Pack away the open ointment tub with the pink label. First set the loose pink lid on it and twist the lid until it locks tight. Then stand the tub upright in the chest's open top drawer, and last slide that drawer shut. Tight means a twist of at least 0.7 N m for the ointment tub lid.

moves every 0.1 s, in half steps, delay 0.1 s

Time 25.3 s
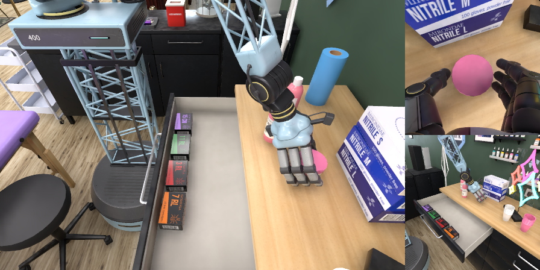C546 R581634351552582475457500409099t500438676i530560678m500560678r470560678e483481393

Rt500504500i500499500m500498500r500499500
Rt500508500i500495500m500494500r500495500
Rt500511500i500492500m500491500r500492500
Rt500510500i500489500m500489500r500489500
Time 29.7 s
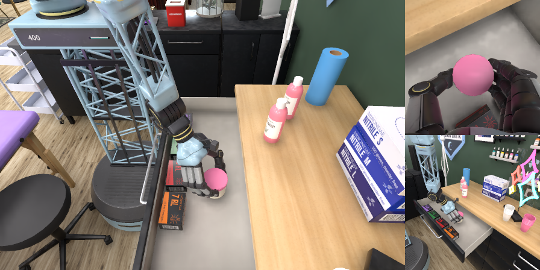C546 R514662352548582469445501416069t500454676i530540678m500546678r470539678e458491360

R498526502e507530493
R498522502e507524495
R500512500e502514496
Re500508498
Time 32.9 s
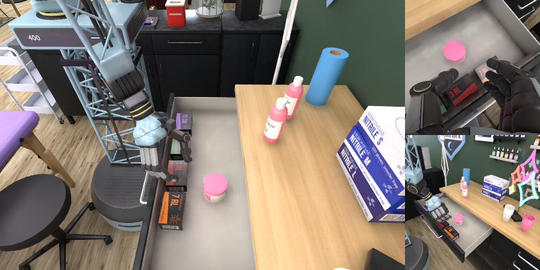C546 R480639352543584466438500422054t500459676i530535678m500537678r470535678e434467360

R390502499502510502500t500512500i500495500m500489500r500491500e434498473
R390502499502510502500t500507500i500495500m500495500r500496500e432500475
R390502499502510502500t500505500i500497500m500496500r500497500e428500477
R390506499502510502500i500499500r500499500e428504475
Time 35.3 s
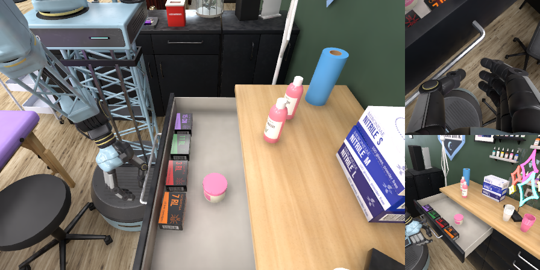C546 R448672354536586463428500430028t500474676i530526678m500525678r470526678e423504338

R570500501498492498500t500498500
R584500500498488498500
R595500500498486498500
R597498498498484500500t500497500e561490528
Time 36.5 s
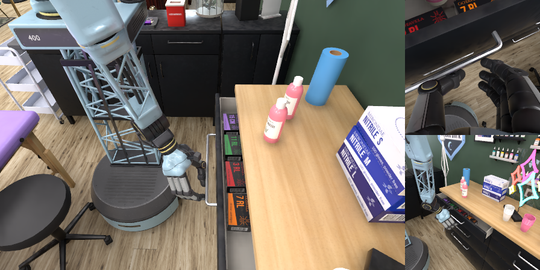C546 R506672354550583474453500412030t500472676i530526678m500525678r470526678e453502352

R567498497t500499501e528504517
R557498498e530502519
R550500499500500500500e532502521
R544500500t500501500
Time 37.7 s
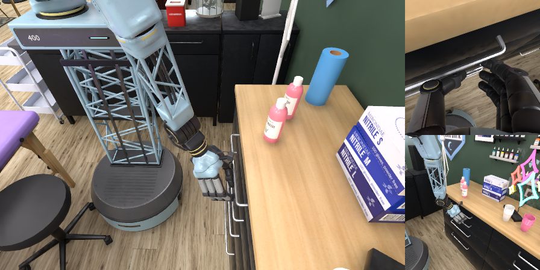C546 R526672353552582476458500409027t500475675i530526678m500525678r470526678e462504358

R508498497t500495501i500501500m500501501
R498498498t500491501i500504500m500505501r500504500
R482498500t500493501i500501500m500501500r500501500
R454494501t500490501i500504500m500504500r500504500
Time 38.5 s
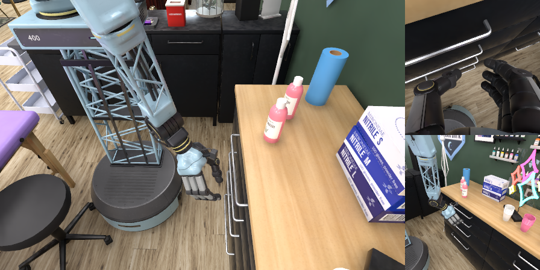C546 R510667353551582475456500410051t500461676i530536679m500536679r470536678e453497353

R434462501e453460489
R450470501
R466480501
R482490500
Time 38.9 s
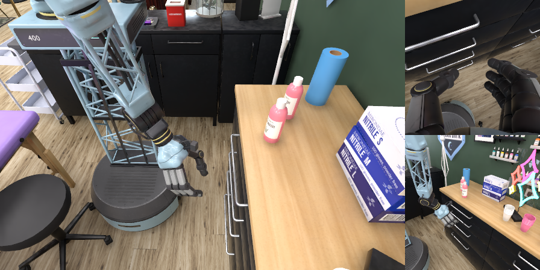C546 R499660354551582475456500410061t500457676i530541679m500541678r470541678e444490352

R494496499
hold
hold
hold
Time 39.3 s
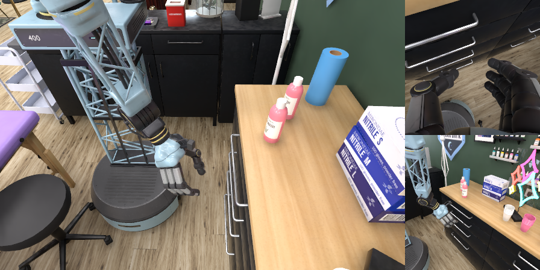C546 R498660354551582475456500410061t500457676i530541679m500541678r470541678e444490352

hold
hold
hold
hold
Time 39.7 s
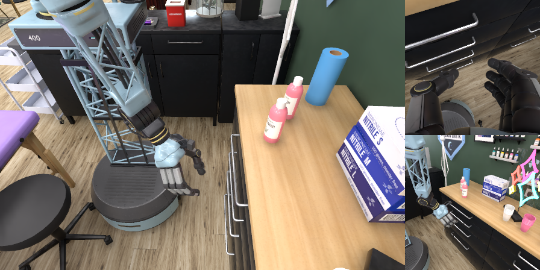C546 R498660354551582475456500410061t500457676i530541679m500541678r470541678e444490352

hold
hold
hold
hold
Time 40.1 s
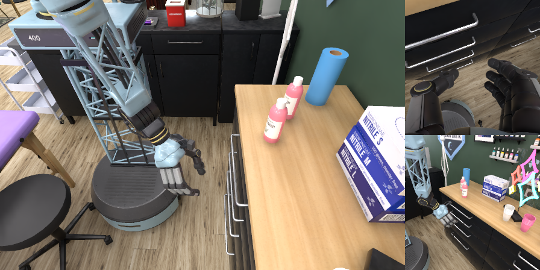C546 R498660354551582475456500410061t500457676i530541679m500541678r470541678e444490352

hold
hold
hold
hold
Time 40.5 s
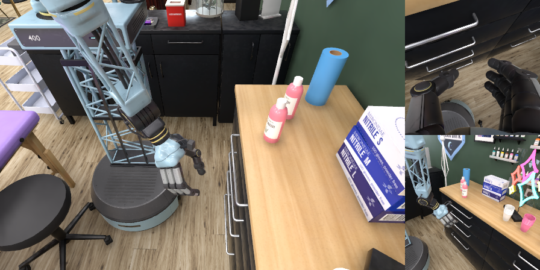C546 R498660354551582475456500410061t500457676i530541679m500541678r470541678e444490352

done
